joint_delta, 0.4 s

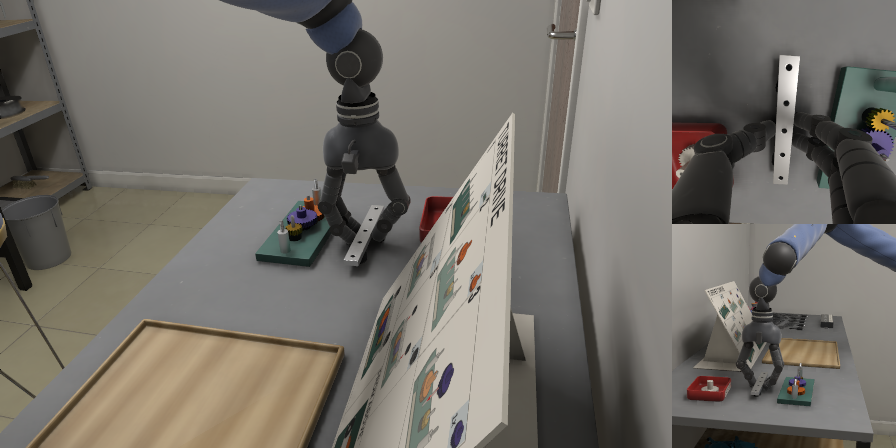R joints 118 15 -124 90 -64 27 2, 836 -33 847, 0 -1 -100, -95 32 0, 20, tips 0 -21 177, 15 21 178, -15 21 178. Torso joints 504. Base. Camera 795 -805 1282, -1 88 -48, 100 -4 -8

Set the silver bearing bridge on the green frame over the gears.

R502500501499498503499483t500513495i500492497m500492497 B500500500
